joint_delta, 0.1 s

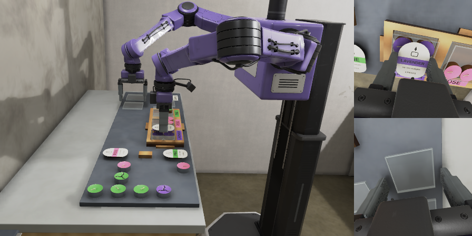R joints 111 34 48 87 -49 -74 -26, 557 -212 51, 0 0 -100, 100 -4 0, 94. L joints 105 42 64 114 -62 -84 91, 439 135 66, 0 0 -100, -4 -100 0, 53. Torso joints 738. Base. Camera 494 1081 454, -10 -93 -36, -100 9 4

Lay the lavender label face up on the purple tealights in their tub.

L496499499499495504499499 B500500500
